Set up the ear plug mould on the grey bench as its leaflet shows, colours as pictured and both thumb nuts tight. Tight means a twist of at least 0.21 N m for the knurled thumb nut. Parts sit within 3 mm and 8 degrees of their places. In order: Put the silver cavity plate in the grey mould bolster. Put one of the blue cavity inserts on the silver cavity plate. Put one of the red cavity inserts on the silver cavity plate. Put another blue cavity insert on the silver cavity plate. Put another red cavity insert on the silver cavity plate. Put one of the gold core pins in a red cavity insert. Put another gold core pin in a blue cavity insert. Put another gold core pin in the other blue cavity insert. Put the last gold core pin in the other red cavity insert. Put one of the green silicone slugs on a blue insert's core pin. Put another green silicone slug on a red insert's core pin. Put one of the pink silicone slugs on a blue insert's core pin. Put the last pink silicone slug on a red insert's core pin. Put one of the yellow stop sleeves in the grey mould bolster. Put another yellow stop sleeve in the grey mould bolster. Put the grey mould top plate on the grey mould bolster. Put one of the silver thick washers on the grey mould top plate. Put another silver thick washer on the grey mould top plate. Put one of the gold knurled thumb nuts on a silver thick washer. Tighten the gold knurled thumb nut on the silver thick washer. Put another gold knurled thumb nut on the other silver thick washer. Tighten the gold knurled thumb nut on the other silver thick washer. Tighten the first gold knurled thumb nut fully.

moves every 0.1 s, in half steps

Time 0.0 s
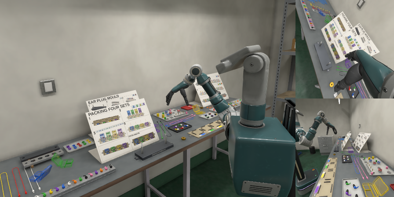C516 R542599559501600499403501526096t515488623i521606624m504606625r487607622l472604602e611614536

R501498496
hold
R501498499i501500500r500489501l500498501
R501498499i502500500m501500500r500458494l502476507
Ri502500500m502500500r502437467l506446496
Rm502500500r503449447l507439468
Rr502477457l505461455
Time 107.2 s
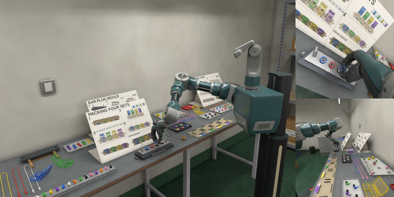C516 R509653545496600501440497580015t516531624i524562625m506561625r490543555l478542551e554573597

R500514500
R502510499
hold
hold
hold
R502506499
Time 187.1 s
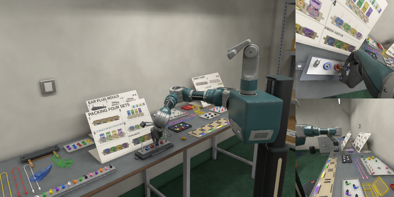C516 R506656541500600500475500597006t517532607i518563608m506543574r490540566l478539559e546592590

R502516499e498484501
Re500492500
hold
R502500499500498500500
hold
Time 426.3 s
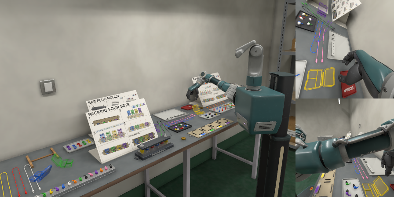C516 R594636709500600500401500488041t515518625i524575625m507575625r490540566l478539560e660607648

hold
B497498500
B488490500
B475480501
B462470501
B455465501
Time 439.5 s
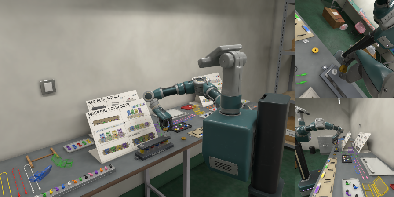C516 R523637554500600500584500445021t514528625i523563625m506564626r490543556l478542551e579572559

hold
hold
hold
hold
R500504504500512500500
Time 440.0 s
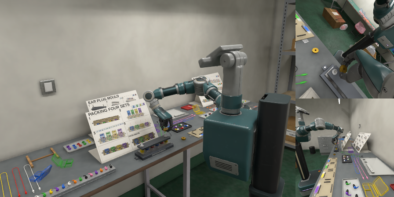C516 R523637554500600500583500445021t514528625i523563625m506564626r490543556l478542551e578572559

R501510513500522500500
R503518514500522500500
R501522507500514500500
R500516500
hold
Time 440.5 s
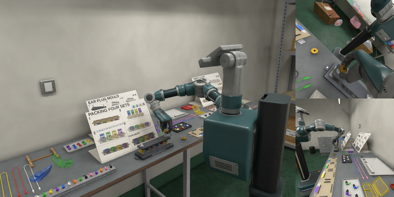C516 R523642557500600500575500434021t514528625i523563625m506564626r490543556l478542551e579576560

R499498497502500501500
hold
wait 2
R502498496
R504498495
Rt502517495
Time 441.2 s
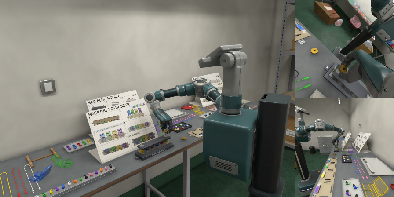C516 R523642557500600501575501434021t514528625i523563625m506564626r490543556l478542551e580575560

hold
R501498498
hold
hold
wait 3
R500506496
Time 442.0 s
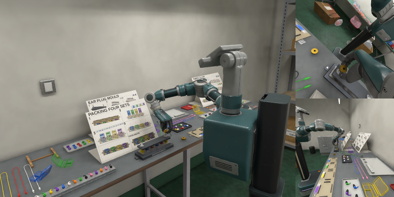C516 R523642557500600501575501434021t515528625i523564625m506564626r490543556l478542551e580575560

R500514496
R500518496
R500512496
R500508496
hold
R501508498
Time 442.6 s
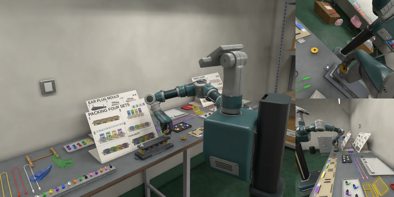C516 R523644556499600501575501434021t515528624i523564625m506564625r490543556l478542551e579577560

hold
hold
R501506498
R501502498
R500502500
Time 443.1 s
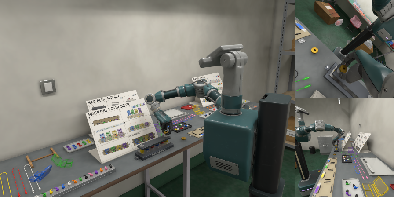C516 R523644557500600501575501434021t515528624i523564625m506564625r490543556l478542551e579577560

hold
R500504500
R499504502
hold
hold
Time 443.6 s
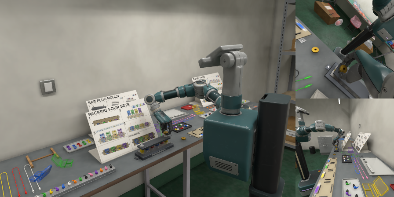C516 R523644557500600500575500434021t515528624i523564625m506564625r490543556l478542551e579577560

hold
hold
R502504496e496496498
R502510496
R500514496
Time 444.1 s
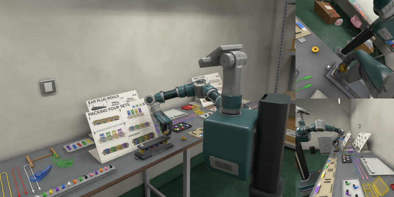C516 R523646557500600501575501434021t515528624i523564625m506564625r490543556l478542551e579576560

R500512496t500516495
R502506496
hold
hold
R499504497500542500500
R500504496500586500500e545514513
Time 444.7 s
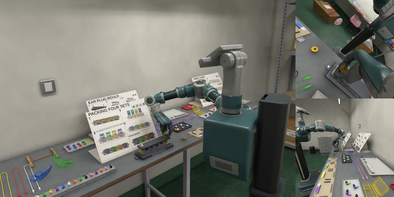C516 R523646557500600501569501428021t515527624i523563625m506564625r490543556l478542551e580578561

R499504497499610502500e565510515
R497504497499612502500
R497504497499612502500e589506510
R496504498499612502500
R496504498499612502500e598498499
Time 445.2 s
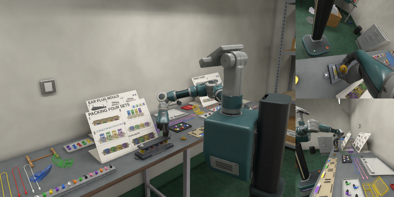C516 R523646557501600501481501402021t515527624i523563625m506564625r490543556l478542551e600579564

R496504498499614502500
R496504500499614502500
R496504500499610502500
R496504500499598502500
R496504500499584502500
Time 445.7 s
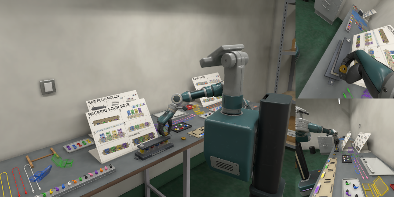C516 R522646557501600500410501457021t515527624i523563625m506563625r490543556l478542551e621578561

R497504501501576503500
R497504501502574501500m500493497e525506493
R497504501500574500500e516522498
R498504504500574500500e510532502
R498504504502580501500e499538506
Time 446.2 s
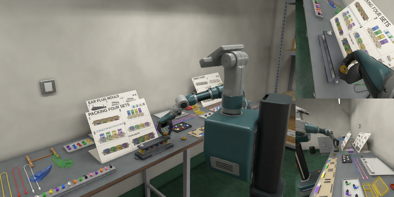C516 R522646557501600499402501519021t515526624i523562625m506563625r490543556l478542551e626580560

R500504504501588503500
R500504504501598503500
R500502504502606501500
R500502504503610499500
R500502504502612501500
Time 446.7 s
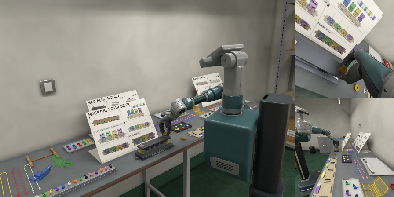C516 R522646557500600499449501586021t515526624i523562624m506563624r490543556l478542551e613582563

R503502503502614501500e393484506
R503502503501614498500
R504500502501612498500e397486492
R504502500501612498500e404470484
R504500500503590499500t504519495i500497499m500493498e431462483
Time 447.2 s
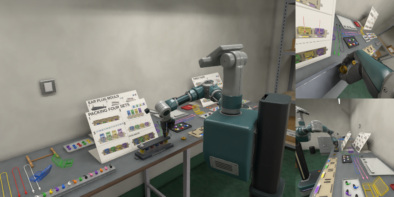C516 R523647558499600499542501591021t513526624i523561624m506563624r490543556l478542551e588578562

R503500499501550498500
hold
hold
R502500501
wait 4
Rt502510498i499498499m500496499
Rt499500500i500499500m500499500
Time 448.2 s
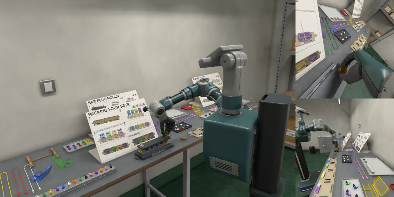C516 R523646557500600499560501580022t513525624i523562624m507563625r490543556l478542551e583575561

Rt500499500i500501500m500501500
Rt500499500i500502500m500502500
Rt501499500i500503500m500503500
Rt501499500i500504500m500503500
Rt501496500i500508501m500508500r500499504l501498502
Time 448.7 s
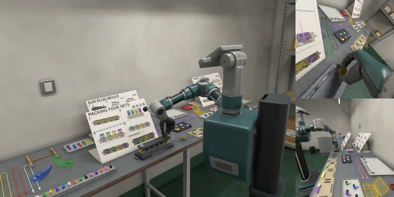C516 R523647558500600499560501580029t513521625i524565624m507566625r490543556l478542551e583575561

Rt502496500r500499503l501498503
Rt502497500i500506501r500498507l501498506
Rt501501500r500499504
Rl500499503
Rt500502500r500500502l500500502
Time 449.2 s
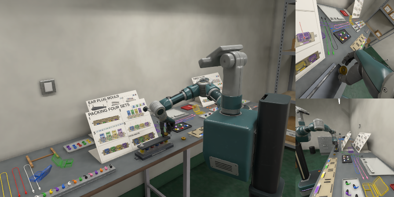C516 R523647558500600499560500580037t515520625i524572626m507573625r490541563l479539557e583575561

R501500498502476501500r500500502l500500502
R501500498502436501500r500500502
R503500497501404498500r500500502e572490510
R503498497501392498500
R502498496501390498500
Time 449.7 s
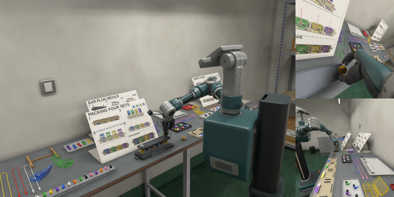C516 R523647558501600500499500600037t515520625i524572626m507573625r490540566l478539559e595574562

R499500497500390500500e608516501
R499500497500388500500
R500500496502388501500
R502500496502394501500e594524484
R501498498500404500500
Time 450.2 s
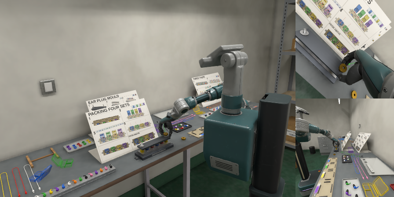C516 R523647558502600501418501557037t515520625i524572626m507573625r490541566l478539559e621579561

R499498497500412500500
R499500497499418502500
R499498497497422501500
R501498498497424501500
R499498497499422502500
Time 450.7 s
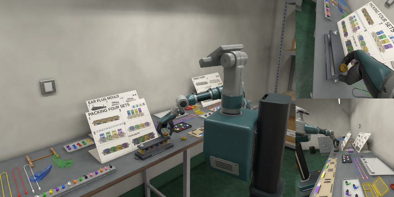C516 R523647558501600501400501491037t515520625i524572626m507573625r490541566l478539559e627581560

R499498497500420500500
R499498497500418500500
R500498496500408500500
R502498496500398500500e430504515
R500498496500392500500
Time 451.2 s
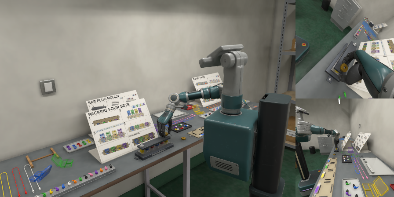C516 R523647558500600501437501423037t515520625i524572626m507573625r490541566l478539559e617583563

R499498497501390498500
R502500496501388498500e395500506
R502498496501388498500
R502498496501390498500e400492494
R501500498502390496500
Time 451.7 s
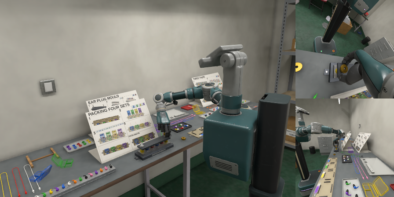C516 R523647557499600500527500404037t515520625i524572626m507573625r490541566l478539559e593583564

R503500499503390497500
R503500499503398497500e434494486
R503498499503436497500
R501498498503474497500
hold
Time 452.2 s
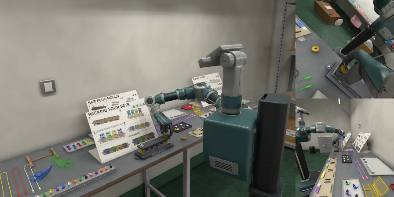C516 R523647557500600500575500434037t515520625i524572626m507573625r490541566l478539559e580581561

hold
hold
R501498498
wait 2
Rt500506500i500494500m499495500
hold
Ri500494500m500495500
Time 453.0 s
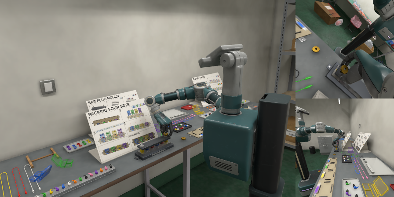C516 R523647557500600501575500434029t515524625i524568626m506569625r490541566l478539559e580581561

Rt500505500i500494500m500495500
Rt500505500i500494500m500495500
Rt499500500i500494500m500499500
hold
Rt500508498i500497499m500496499
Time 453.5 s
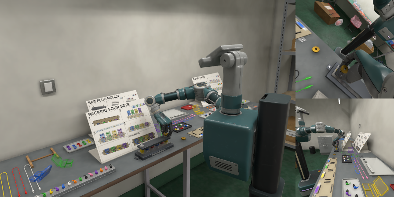C516 R523647557500600501575500434023t515526625i524562626m506567626r490541566l478539559e580581561

Rt501515496i499495498m500493498r500500497l501500498
hold
R500498496500522500500i499494498m500493497r500500497l501501497
R500498496499564502500r500500497
R500498496499598502500t501513497l501500498e558506512
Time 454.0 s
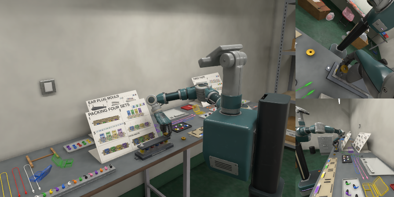C516 R523647557500600501554500416020t515528624i524561626m507566625r490541562l479540556e582582562

R499498497499610502500r500500497l500500498
R497498497499610502500t501514497m499492498l500500498
R498500499499610502500t502515496i498492498m499490497r500501497l500500498e591506507
R498500499499610502500t501516495i498491497m499489496l500501498
R498498499499610502500t501516495i498490497r500501498l500501498
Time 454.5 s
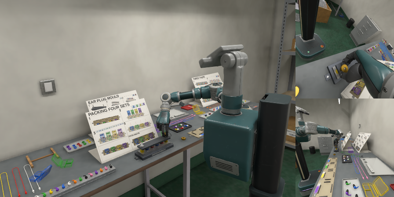C516 R523647557501600500462500408019t517530624i524562626m506566626r490541558l479540553e604583564

R497500501501612503500i498489496r500501498e603498488
R497500501501612503500l500501499
R497498501501604503500
R499498502501590503500t499516495r499501499l500501499e559494484
R498500504501580503500
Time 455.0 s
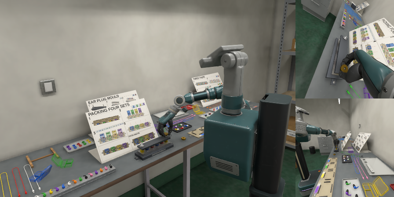C516 R523647557501600499404500470019t517529624i524562626m506566625r490542556l478542551e624582561

R501500503502576501500
R501500503502576501500e520510494
R501500503503576499500e512520499
R503500503504578500500
R502498505504584500500
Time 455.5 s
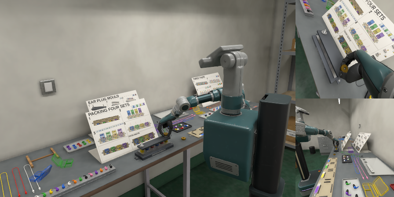C516 R523647556500600498407500536019t518529624i524562625m506565625r489543556l478542551e628584560

R503498503503590499500t497516495i498490497
R505498504503600499500
R505498504503606499500
R505498504503612499500e393486514
R505498502503612499500
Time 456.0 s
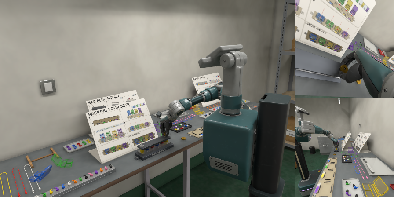C516 R522647557498600498469501595019t517529624i525562626m506565625r489543556l478542551e611582563

R506498501503612497500e385488502
R506498501502612496500
R507498499500612496500e399474486
R508498497500602496500e416462483
R508496497502564496500t496518495i498492497m500492497
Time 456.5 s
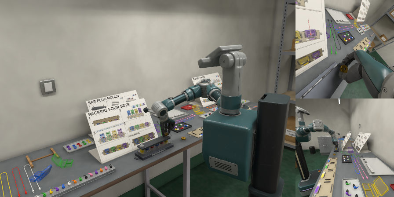C516 R522647557498600499557501582019t517528624i524561625m506564625r489543556l478542551e586577562

hold
hold
R507496494502500496500
hold
Rt497518495i498493498m499493498
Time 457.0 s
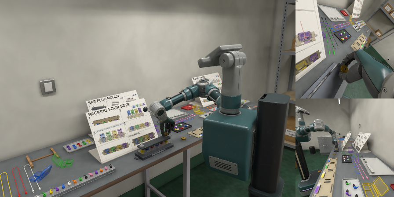C516 R522647557499600500561501579020t516527625i524561625m507564625r489543556l478542551e583576561

Rt499508498i499496499m500497499
Rt500499500i500499500m500500499
Ri500501500m500501500
Rt499498500m500501500
Rt499499499i500502499m500502500
